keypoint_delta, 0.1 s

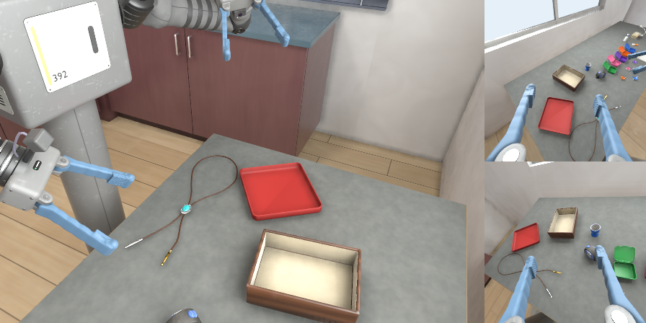R -204 435 436, 76 64 10, 3 12 -99, 124. L 34 290 813, 30 59 -75, -95 14 -27, 124. Camera 692, 1 60 80, 100 -1 0

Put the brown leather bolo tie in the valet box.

R500500500 L492530466510499515457508481
